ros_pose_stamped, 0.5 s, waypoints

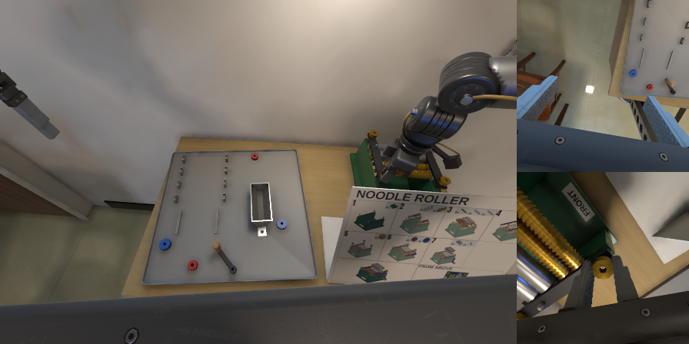R 440 -384 153, -1 0 -100, -84 54 0, 24. L 421 400 395, 0 0 -100, -17 -98 0, 110. Base. Head -3 56. Camera 122 -4 668, 56 -3 -83, -5 -100 0
right_pose: {position: {x: 0.4405, y: -0.3844, z: 0.1528}, orientation: {x: 0.478, y: -0.878, z: -0.001, w: 0.003}}
right_gripper: {position: 0.0242}
left_pose: {position: {x: 0.4208, y: 0.4003, z: 0.3953}, orientation: {x: 0.996, y: -0.087, z: 0.000, w: 0.001}}
left_gripper: {position: 0.1100}
base: {forward: 0.0000, left: 0.0000, turn_left: 0.000}
head: {pan: -0.055, tilt: 0.977}

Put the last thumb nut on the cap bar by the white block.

right_pose: {position: {x: 0.4395, y: -0.3836, z: 0.1526}, orientation: {x: -0.108, y: -0.994, z: 0.004, w: 0.003}}
right_gripper: {position: 0.0000}
left_pose: {position: {x: 0.4203, y: 0.4003, z: 0.3956}, orientation: {x: 0.996, y: -0.087, z: 0.000, w: 0.001}}
